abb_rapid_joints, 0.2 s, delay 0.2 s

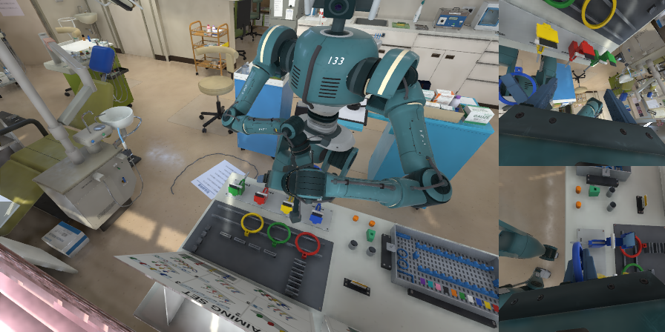R joints 43 7 -76 113 49 -79 -33, 260 149 947, -5 54 -84, 83 49 26, 6. L joints 53 41 -54 96 106 -85 84, 418 93 1017, -29 -65 -70, 66 -67 34, 88. Torso joints 473. Base. Camera 813 362 1533, -53 -50 -69, -69 73 0
T_ROB_R: MoveAbsJ [43.0,6.8,-75.6,113.3,49.2,-78.9,-32.7], vmax, fine, tool0;
T_ROB_R: g_MoveTo 6.4;
T_ROB_L: MoveAbsJ [53.1,40.6,-53.5,96.1,105.8,-85.3,83.8], vmax, fine, tool0;
T_ROB_L: g_MoveTo 87.7;
Set_torso [472.9];
Set_base [0.0,0.0,0.0];

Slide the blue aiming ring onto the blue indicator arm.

T_ROB_R: MoveAbsJ [35.7,-0.2,-78.5,106.1,46.8,-78.8,-20.9], vmax, fine, tool0;
T_ROB_R: g_MoveTo 0.0;
